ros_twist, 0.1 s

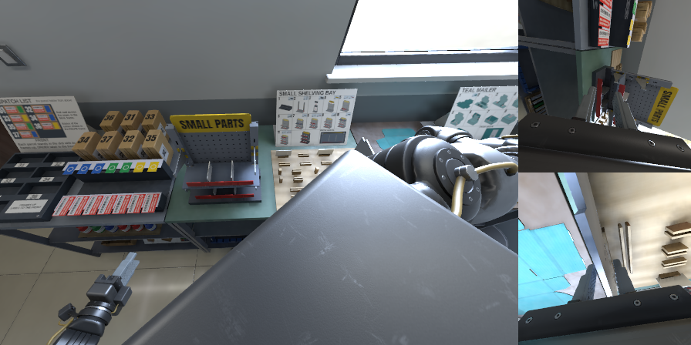R 109 -779 106, 20 -17 -97, 63 78 -1, 30. L 422 189 187, 67 -61 -42, 22 -37 90, 30. Base. Head -41 56. Camera 104 -47 794, 43 -37 -83, -65 -76 0

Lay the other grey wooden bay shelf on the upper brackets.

right_twist: {linear: {x: 0.000, y: 0.000, z: 0.000}, angular: {x: 0.00, y: 0.00, z: 0.00}}
right_gripper: {position: 0.000}
left_twist: {linear: {x: 0.000, y: 0.000, z: 0.000}, angular: {x: 0.00, y: 0.00, z: 0.00}}
left_gripper: {position: 0.030}
cmd_vel: {linear: {x: 0.000, y: 0.000}, angular: {z: 0.00}}
head: {pan: 0.00, tilt: 0.00}
